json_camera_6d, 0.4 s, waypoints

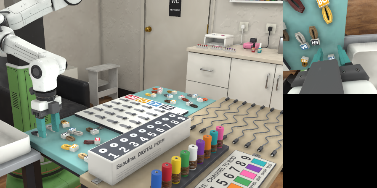R -328 131 1056, -1 95 31, -53 25 -81, 50. Base. Camera 494, 2 -95 -31
{"arm": {"position": [-0.328, 0.131, 1.056], "rotation": [0.845, 0.176, -0.505, -0.535, 0.253, -0.806], "gripper": 0.050}, "base": [0.000, 0.000, 0.000]}

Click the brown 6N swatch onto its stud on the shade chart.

{"arm": {"position": [-0.277, 0.127, 1.074], "rotation": [0.807, 0.193, -0.558, -0.590, 0.242, -0.770], "gripper": 0.029}, "base": [0.000, 0.000, 0.000]}
